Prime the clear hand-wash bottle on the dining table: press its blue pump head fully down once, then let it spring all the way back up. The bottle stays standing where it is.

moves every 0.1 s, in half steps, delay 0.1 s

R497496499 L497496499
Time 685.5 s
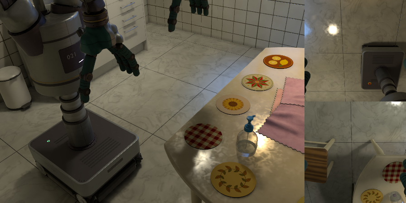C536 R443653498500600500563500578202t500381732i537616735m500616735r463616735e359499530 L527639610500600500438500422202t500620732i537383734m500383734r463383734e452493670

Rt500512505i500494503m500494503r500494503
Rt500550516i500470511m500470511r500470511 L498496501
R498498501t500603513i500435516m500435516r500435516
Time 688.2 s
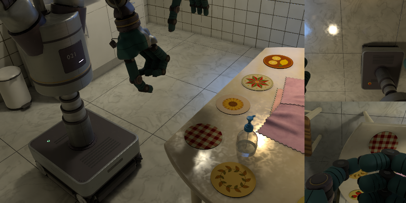C536 R484660493521597489557498582000t500499732i537518674m500518673r463518674e378510530 L527639610501600500438501422202t500620732i537383734m500383734r463383734e452493670

R603516488484494477500
R603518488486494476500
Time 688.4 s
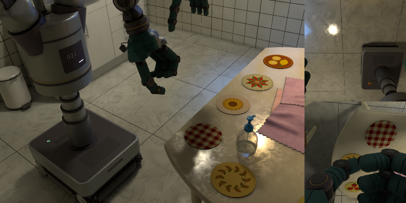C536 R498662492528595484554498584000t500500732i537518674m500517673r463518674e387516532 L527639610501600500438501422202t500620732i537383734m500383734r463383734e452493670

R603520488487494477500 L496496501
R603520488487494477500
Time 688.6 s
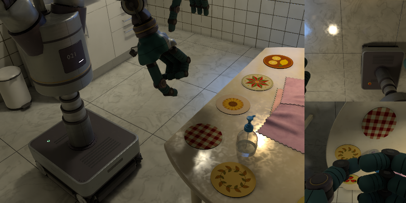C536 R509665490535592481553497585000t500500732i537518674m500517673r463518674e392521533 L527639611501600500438500422202t500620732i537383734m500383734r463383734e452493670

R603520488487494477500
R600522487486494476500
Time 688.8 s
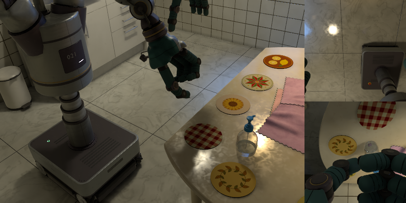C536 R518666489539590479551497586000t500500732i537518674m500517673r463518674e395524534 L527639610501600500438500422202t500620732i537383734m500383734r463383734e452493670

R601522489484494477500
R601522489484494477500
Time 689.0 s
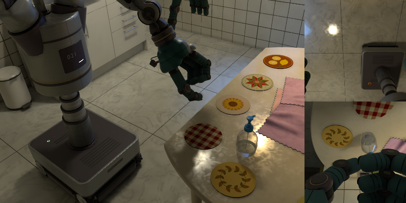C536 R532670488547585477549497587000t500500732i537518674m500517673r463518674e404533537 L527639610501600500438500422202t500620732i537383734m500383734r463383734e452493670

R602524486487494477500
R602528486487494477500
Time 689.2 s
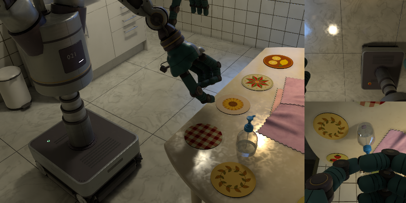C536 R543672487553581474547498588000t500500732i537518674m500517673r463518674e410541538 L527639611501600500438500422202t500620732i537383734m500383734r463383734e452493670

R602530486486494476500
R595528491486494476500
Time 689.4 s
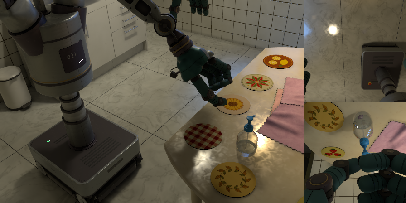C536 R554676485558577473544498590000t500500732i537518674m500517673r463518674e415550540 L527639610501600500438500422202t500620732i537383734m500383734r463383734e452492670

R585526490485496478500
R569522492488496482500
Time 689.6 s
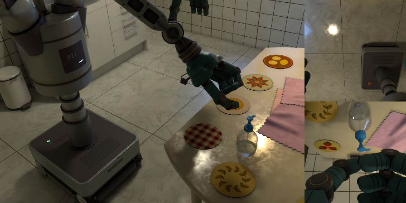C536 R562678484562573471543498590000t500500732i537518674m500517673r463518674e418555541 L527639610501600500438500422202t500620732i537383734m500383734r463383734e451492670

R553518496490496485500
R529510493492498488500
